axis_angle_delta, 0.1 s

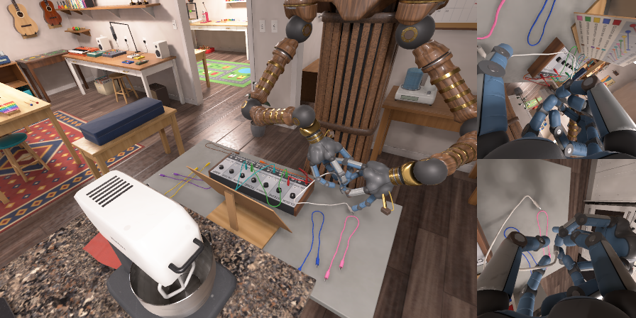R 570 176 224, 0 58 -82, 71 58 41, 44, tips 0 -32 179, 33 0 179, 0 32 179, -32 0 179. L 570 190 201, 0 -82 -57, 100 0 0, 4, tips 0 12 164, 115 0 177, 0 -12 164, -116 0 177. Base. Camera 1343 325 879, -62 -51 -59, -58 81 -9

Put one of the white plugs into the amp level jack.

right position: 0.0 0.0 0.0; gripper: 3.5; thumb: 0.0 0.5 0.0; index: -0.5 0.0 0.0; middle: 0.0 -0.5 0.0; ring: 0.5 0.0 0.0
left position: 0.0 0.0 0.0; gripper: 0.0; thumb: 0.0 -2.4 -2.4; index: 0.0 0.0 0.0; middle: 0.0 3.6 -4.1; ring: 0.0 0.0 0.0
base: 0.0 0.0 0.0
